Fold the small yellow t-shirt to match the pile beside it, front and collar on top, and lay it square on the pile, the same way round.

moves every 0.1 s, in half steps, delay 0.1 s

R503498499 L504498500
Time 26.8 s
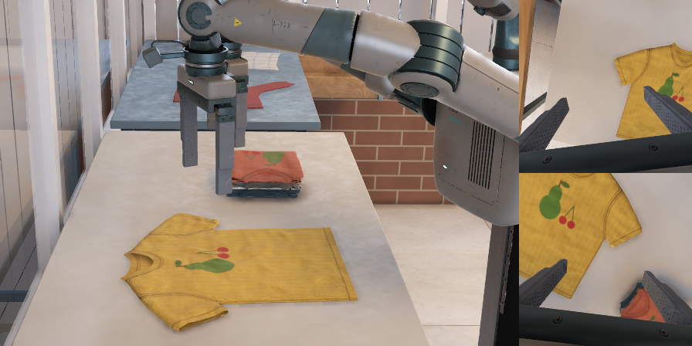C520 R485647696500600500456500590128e509592776 L482626578500600500456500590128e566573569

R509498513500502500500
R519500534500506500500
R531500559500510500500
R540502579501514498500
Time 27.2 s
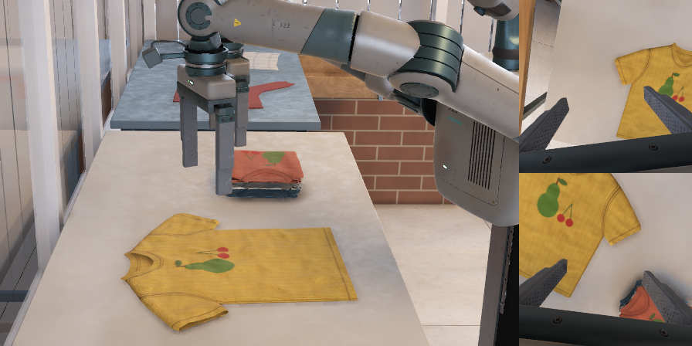C520 R487647699500600500457500590128e510592778 L482626578500600500456500590128e566573570

R548504594501516498500
R554504606502518496500
R556506614501520498500
R560506620502522496500
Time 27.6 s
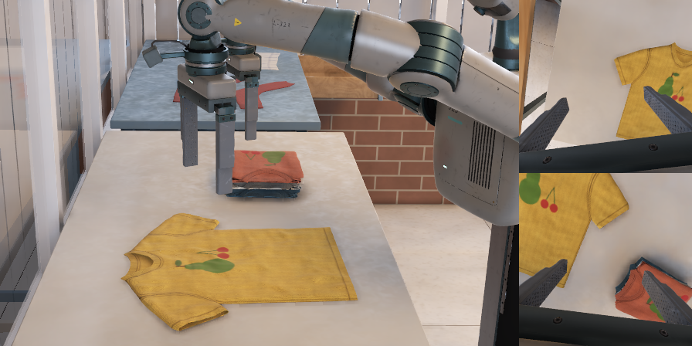C520 R495648716501600500467500594128e520600795 L482626578500600500456500590128e566573570

R562506625502522496500
R564506626502522496500
R553504603502518496500
R536502568
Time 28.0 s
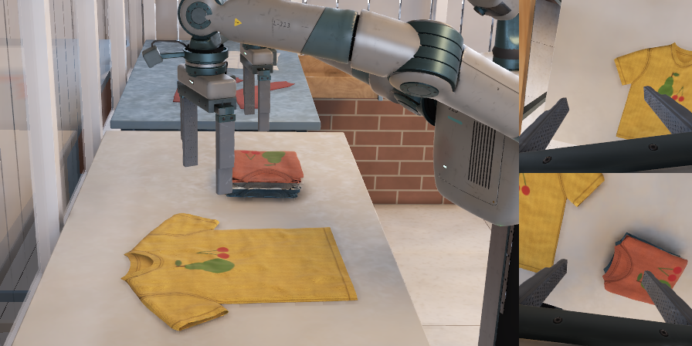C520 R503649734502600500478501597128e530609806 L482626578500600500456500590128e566573570

R520500536
R511500519503504499500
R509500513
R508498511
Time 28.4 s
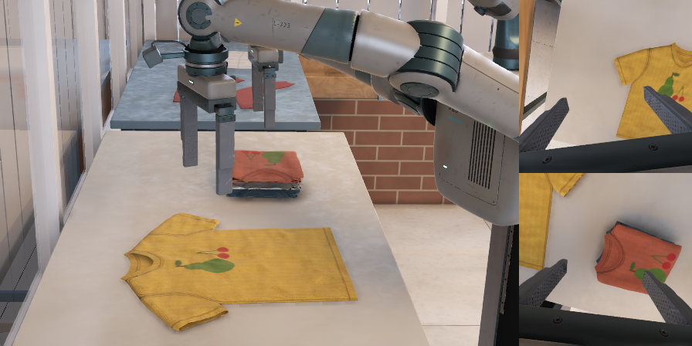C520 R507650741504600501482500598128e537615812 L482626578500600500456500590128e566573570

R508498511500502500500
R508498511
R508498511500502500500
R508498511
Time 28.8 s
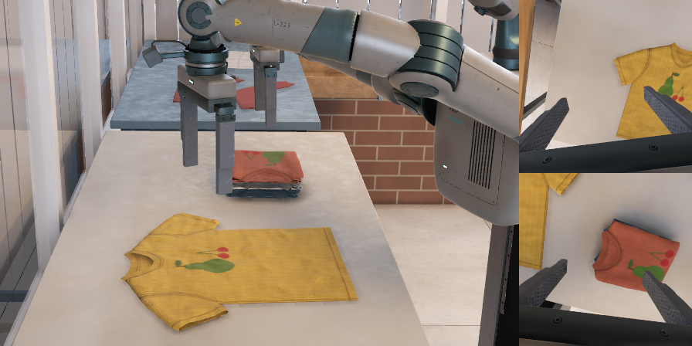C520 R507650743504600500483500598128e538616813 L482626578500600500456500590128e566573570

R508498511500502500500
R508498511
R508498511500502500500
R508498511
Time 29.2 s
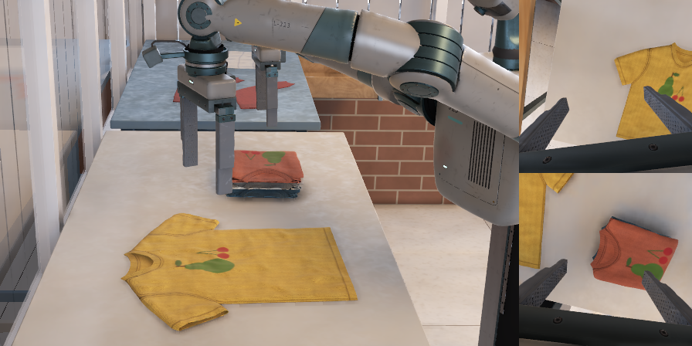C520 R508650745504600500484500599128e540617814 L482626578500600500456500590128e566573570

R508498511500502500500
R509498509
R509500509500502500500
R507500508
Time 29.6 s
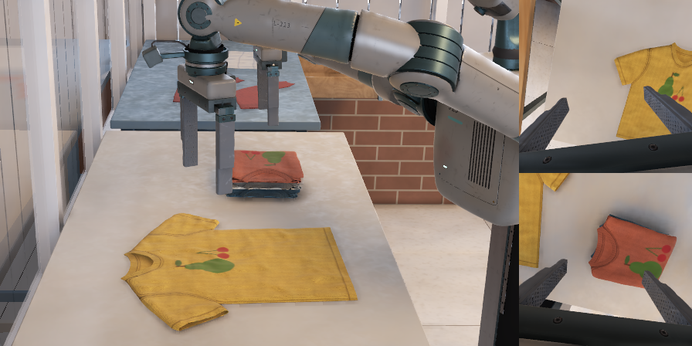C520 R509650747504600500485501599128e542618815 L482626578500600500456500590128e566573570

R507500508500502500500
R508500511
R508498511500502500500
R512498517501504498500e513508506
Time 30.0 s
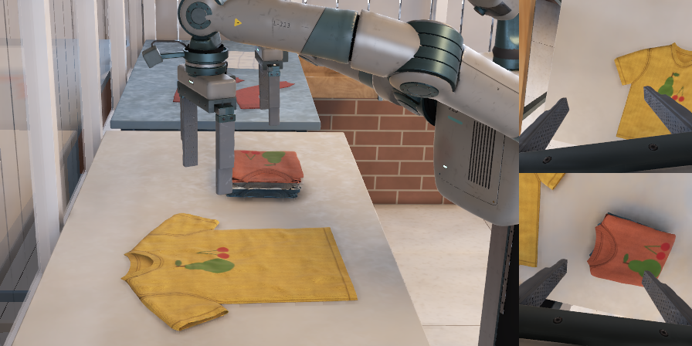C520 R510650748504600500485501599128e543619815 L482626578500600500456500590128e566573570

R515498525e524496514 Le496504505
R517498530501506498500e534494516
R518498535502506501500e544490519
R522498542502508501500
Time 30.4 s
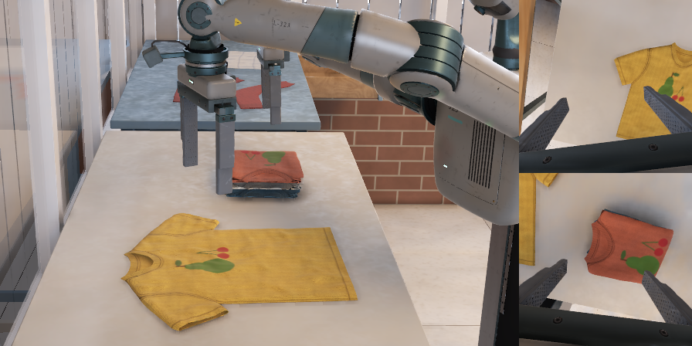C520 R511651751505600500487501599128e546620817 L482626578500600500456500590128e566573569

R525496550502508501500
R531496561502510501500
R533496565503510499500
R526498548503508499500
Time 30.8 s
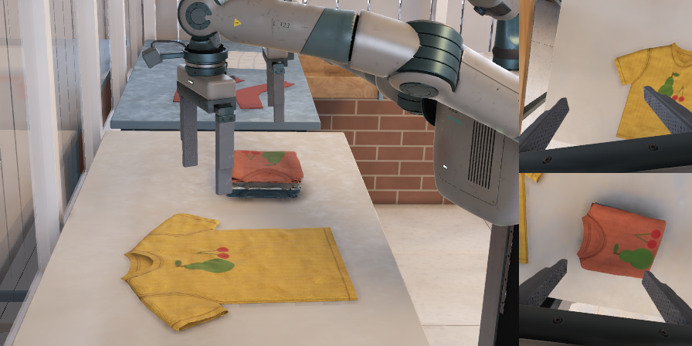C520 R515651758505600500491501600128e553620821 L482626578500600500456500590128e566573570

hold
hold
hold
hold
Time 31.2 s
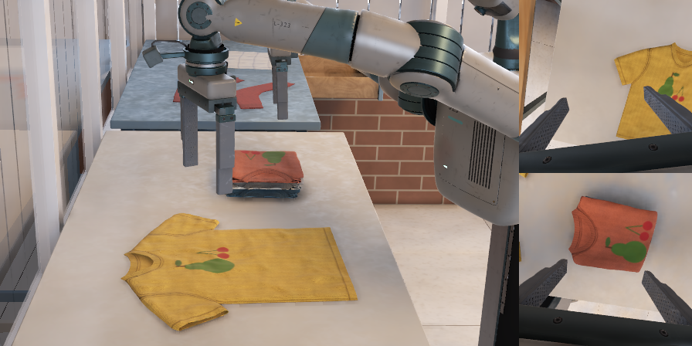C520 R517651763505600500494500600128e560619823 L482626578500600500456500590128e565573570

hold
hold
hold
R505496498
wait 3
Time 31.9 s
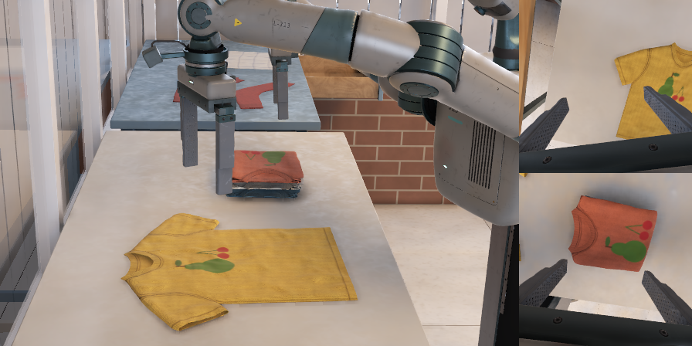C520 R517651763505600501494500600128e560619823 L482626578500600500456500590128e565573570

hold
R494498486499500502495 L512504512500502500495
R483498472499500502490 L520508527500504500490
R472500458 L528514542
R464502450500500500495 L534518550500504500495
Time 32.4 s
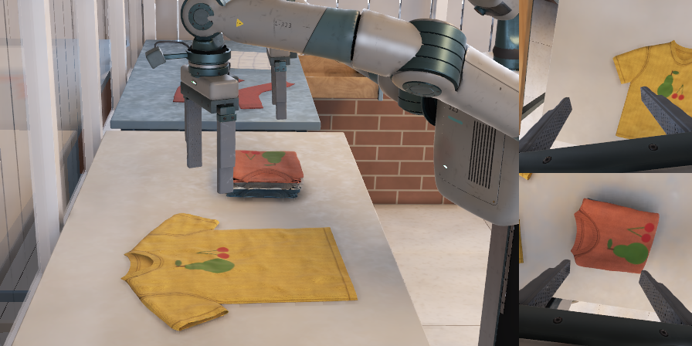C520 R515651760505600500494500600118e558619823 L483627581500600500457500590118e566573569

R459506443 L539524558502506501500
R457508437499500502496 L542528565502508501496e519486484
R452510433 L545532568502508501500
R451512427499498502495 L549536574500508500495
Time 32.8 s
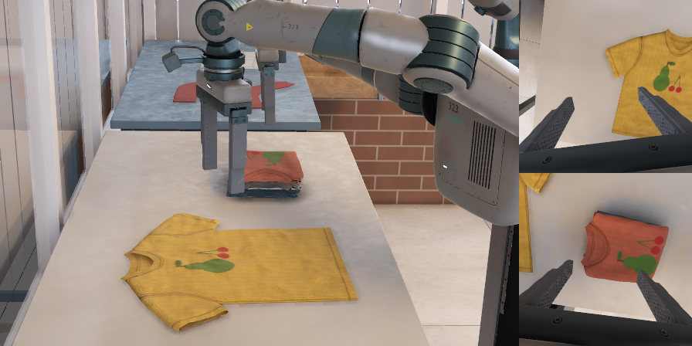C520 R508652751505600500494500600109e547619818 L489631590500600500460500592109e570570565

R448514424 L551540578500508500500
R445518420501498503495 L552544581501508498495
R441520419 L553548583503508499500e500496504
R440522416501500503495 L556550587503510499495
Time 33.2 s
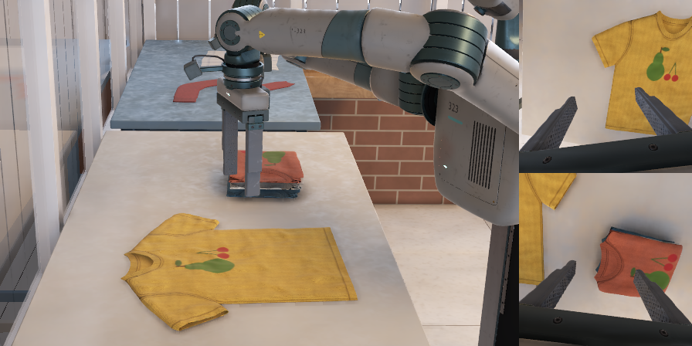C520 R498655737504600501493500600099e530621807 L497639604500600499465501594099e572568564

R438526412499500502500 L557552589502510501500
R437528410498500504495 L558554592500510500495
R437530410e431506427 L560556593500510500500e483500525
R435532409498498504495e435498427 L559558595501510498495e479502530
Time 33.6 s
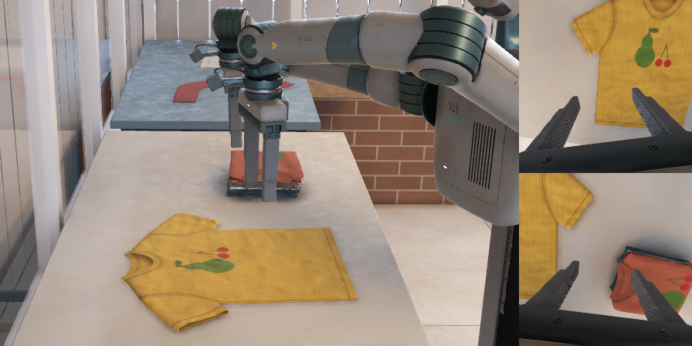C520 R488660723504600500493500600089e517624795 L506648619500600499470501595089e572567566

R435534409e440488427 L561560596503510499500e476504535
R435536409500498504495e442492423 L559560595503510499495
R434536411 L560562593502510501500
R434538411500500504495 L560560593500510500495
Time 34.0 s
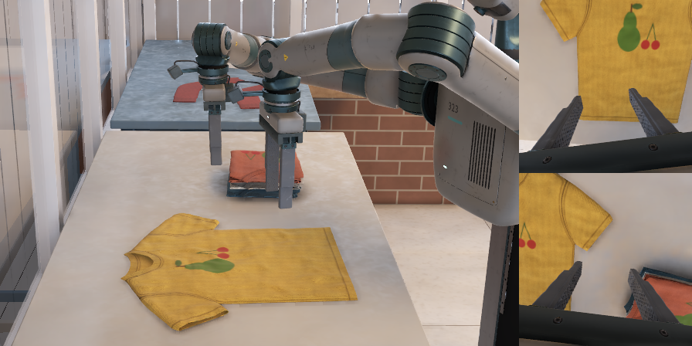C520 R478665711503600500492500600079e510623786 L514657633500600500475500597079e569567570

R436540412 L558562592500510500500
R436542412498498504495 L556560591501510498495
R439542415 L555560589503510499500e464516561
R440542416498498504496 L555560584503510499496
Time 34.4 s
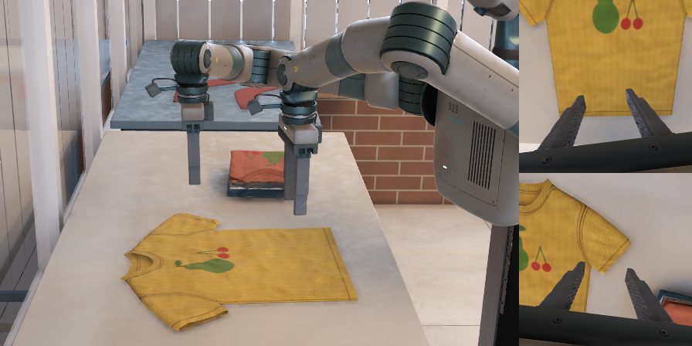C520 R466673695502600500492500600069e500625769 L523668650500600499481501598069e563569581

R443540420 L554558581502508501500
R446540423500500504495 L551556578500508500495
R449538427 L548552576500508500500
R451538432499500502495 L543550572500508500495
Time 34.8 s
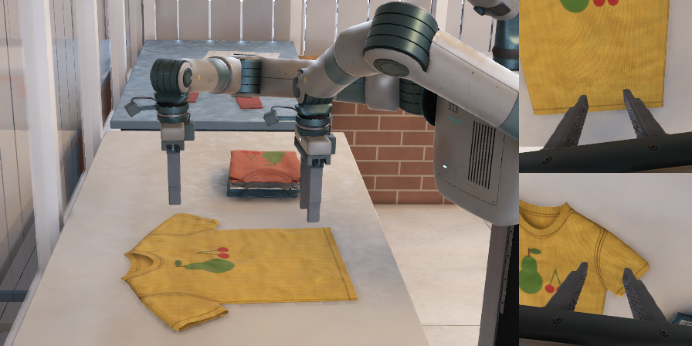C520 R456680682501600500491500600060e494628756 L531678663500600499485501599060e558571592

R454536438499500502500 L541548566502508501500e476520564
R459532443499498502495 L539544561502506501495e480518561
R463528447 L536540555502506501500e482518556
R469524454 L533534547e486518549
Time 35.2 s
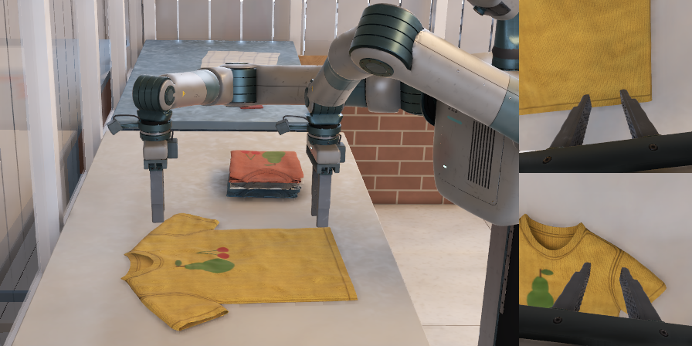C520 R449686673501600500491500600050e491630745 L537685673500600500489500599050e555573603

R478518467 L523522531500504500500
R489508481
L506502505
hold
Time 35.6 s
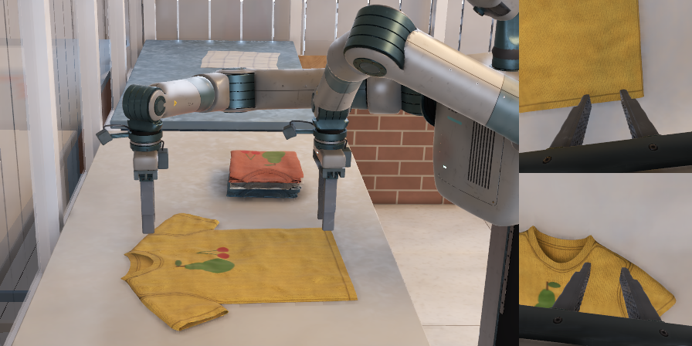C520 R446688669501600500491500600050e490631740 L540688677500600499491501600050e554574608

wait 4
L504496497
hold
hold
hold
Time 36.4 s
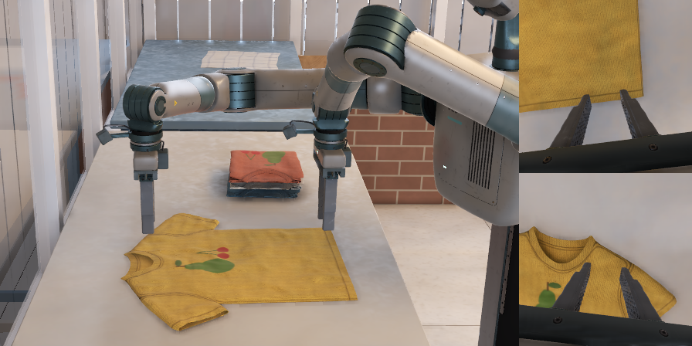C520 R446688668500600500491500600050e490631740 L540688677500600500491500600050e554574607

R503516499 L504516500
R504532500 L504532500
R504544500 L504544500
R503542499 L503542499
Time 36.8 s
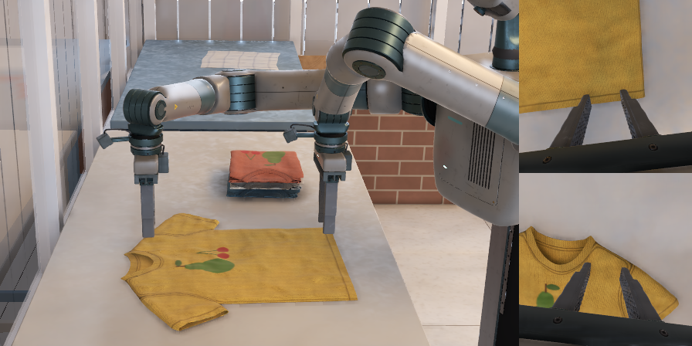C520 R446691668500600500491500600050e491632740 L540691677500600500491500600050e553575608

R503534499 L503536499
R503526499 L504530500e485534495
R504520500 L503522499e484538488
R503516499 L503516499e485538484
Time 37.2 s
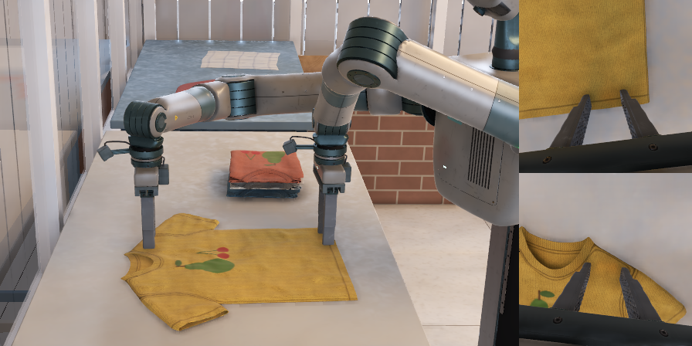C520 R446698668501600500491500600050e491636740 L540698677500600500491500600050e550581609

R503510499
L503506499
R503500499
hold
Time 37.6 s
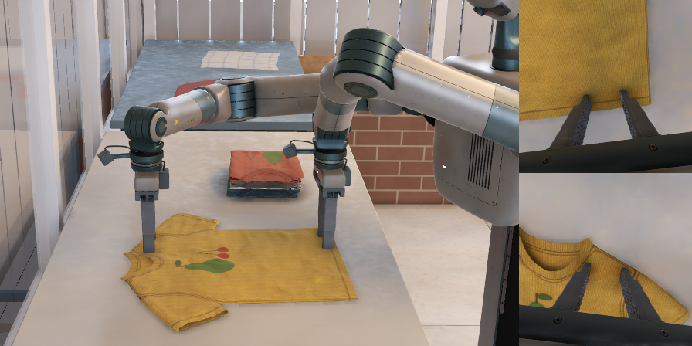C520 R446699668500600500491500600050e491637740 L540699677500600500491500600050e549584607

hold
hold
R504500497499500502490 L504502497500500500490
R503502493499500502490 L503502493500500500490
R503502490500500500491 L503502490500500500495
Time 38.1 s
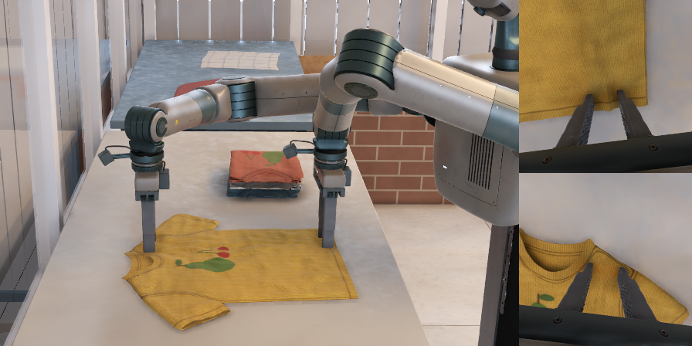C520 R446699668500600500491500600040e491637741 L540699677500600500491500600040e549584607

R503502488500500500490 L504502487500500500490
R503500488500500500494 L504502487
R503500488500500500490 L504502487500500500490
R503500488 L504502487500500500490
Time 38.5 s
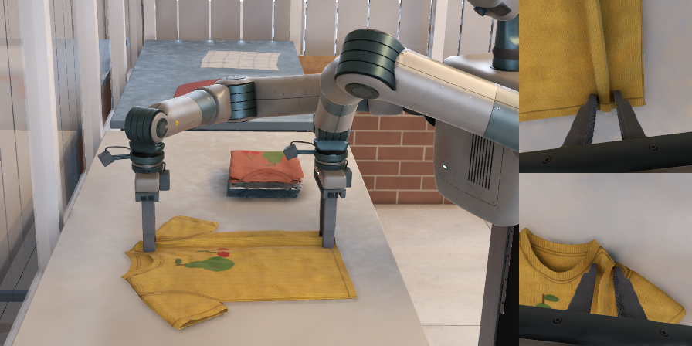C520 R446699667500600500491500600020e491637739 L541699675500600500491500600020e550584605

R504502487500500500493 L502502486500500500493
R504502487 L502502486
R503500488500500500495 L502502486500500500495
R503500488 L503502488
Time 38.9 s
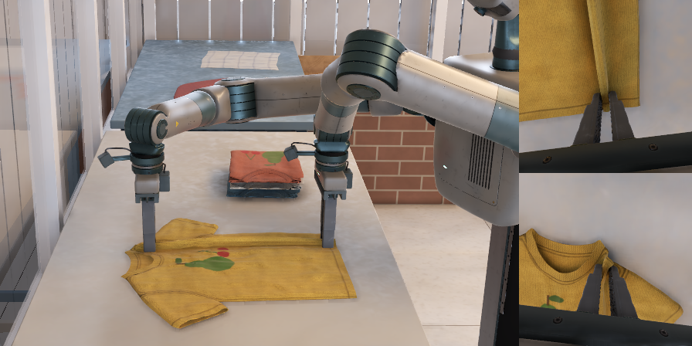C520 R447699665500600500491500600007e491637737 L541699673500600500491500600008e550584603

R503502488 L503504488
R503502490
hold
hold
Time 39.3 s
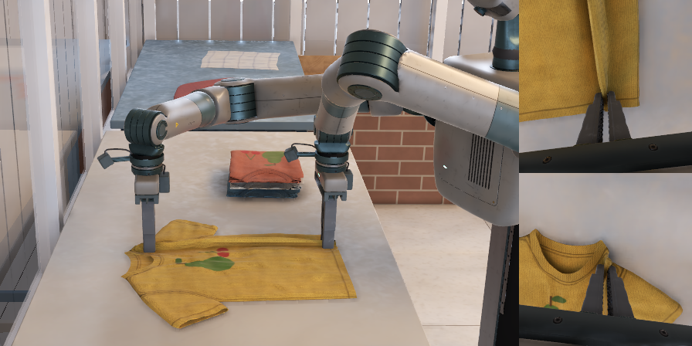C520 R447699664500600500491500600007e490637736 L541699672500600500491499600008e550584602

R502500496500500500495 L504502497498500499495
hold
L504502497
R503502499 L504502497500500500500
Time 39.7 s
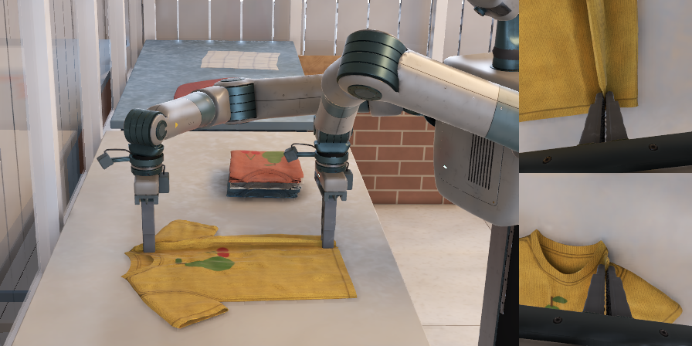C520 R447699663500600500491500600004e490637736 L541699672500600500491500600004e550584603

hold
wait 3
R503492495 L503494495
R504482491 L504486491
R502472486 L504476487
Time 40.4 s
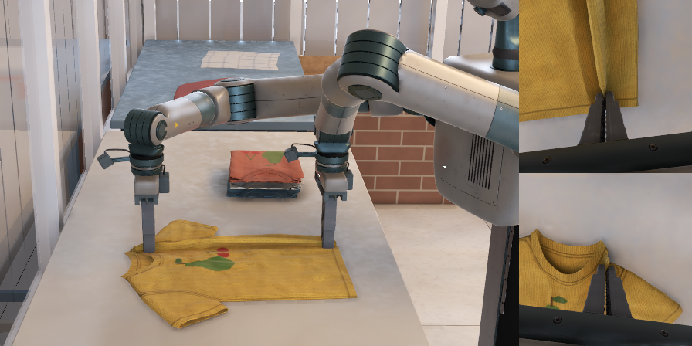C520 R447699663500600500491500600004e490637736 L541699672500600500491500600004e550583602

R504464482 L504468482
R504460478 L505462476
R505458471 L507460472
R505456467 L507456468
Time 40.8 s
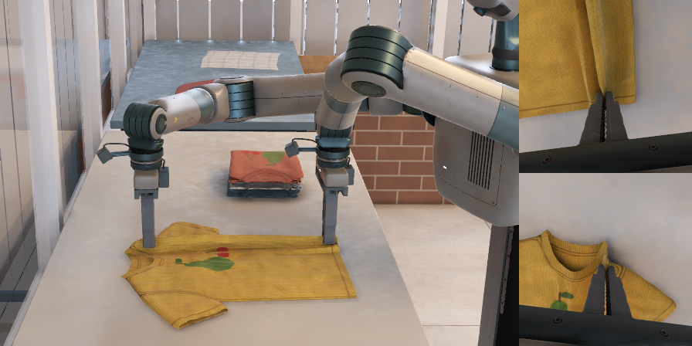C520 R447694660500600500491500600004e490634733 L541694669500600500491500600004e553580597

R507452463 L506454465
R507450461 L506452461e524468458
R506448459 L507450457e526470455
R506446454 L508448455
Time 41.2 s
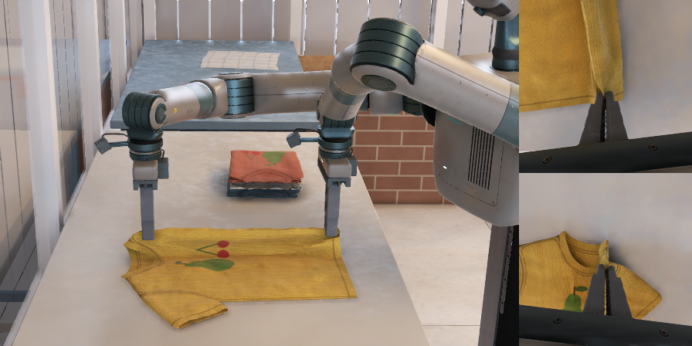C520 R447688655500600500491500600004e489631729 L542688664500600500491500600004e555576592

R507446452 L509448453
R506446450 L508446451
R506446450 L507446448
R507446448 L507446448
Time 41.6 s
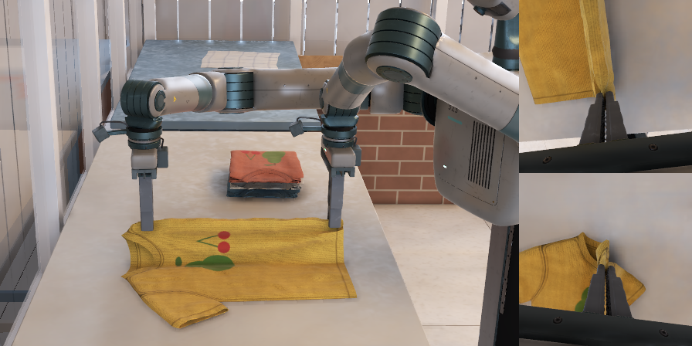C520 R448679648501600500491500600004e489626721 L542680656500600500491500600004e560571584

R507446448 L507448448
R507448448 L509450449
R506450450499500502500 L509452449
R506452450 L508454451
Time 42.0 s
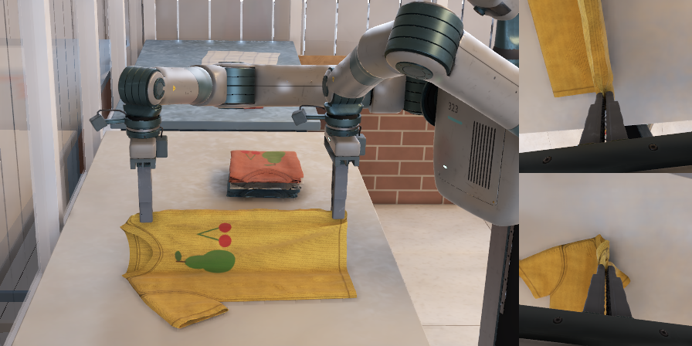C520 R449670639501600500491500600004e489620710 L543670647500600500491500600004e568566573

R507454452 L507454452e540482455
R508456455 L508458455
R506462459 L508462460
R507464463 L507466463
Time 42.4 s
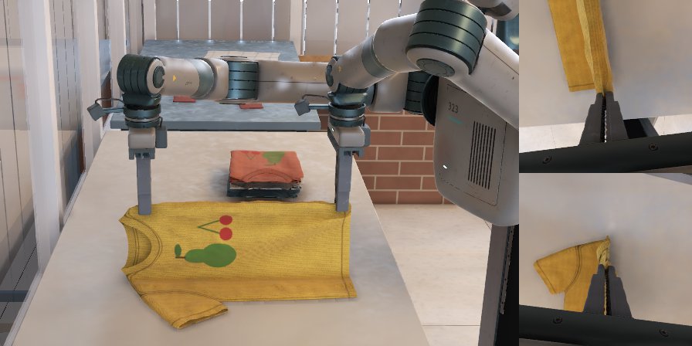C520 R450663631500600500491500600004e491615702 L544663639500600500491500600004e575563566

R504470469 L504470469
R503480479 L504480478
R503488488
hold
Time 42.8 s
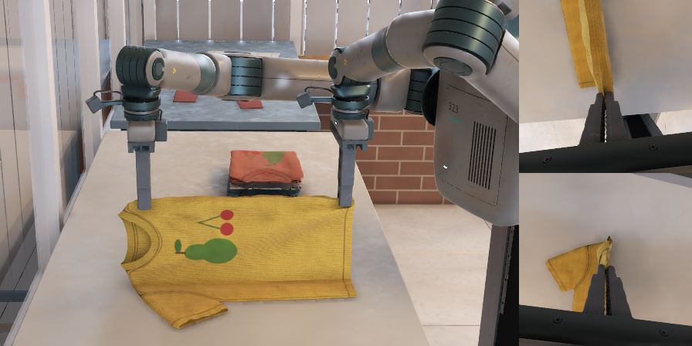C520 R450659626500600500491500600004e492612697 L544659635500600500491500600004e578562562

hold
hold
hold
hold
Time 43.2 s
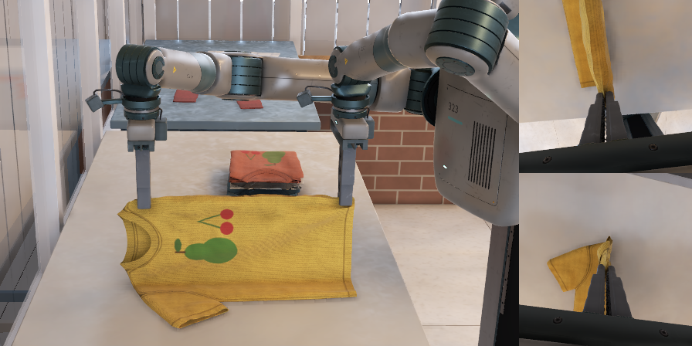C520 R450659626500600500491500600004e492612697 L544659634500600500491500600004e578562562

L504498502
hold
hold
hold
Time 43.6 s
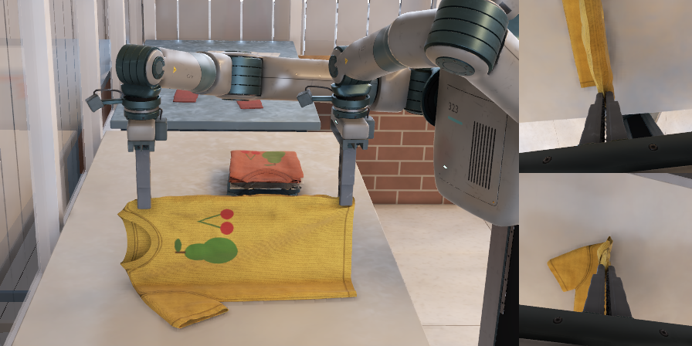C520 R450659626500600500491500600004e492612697 L545659635500600500491500600004e578562562

hold
hold
hold
Le493516492
Le483538481
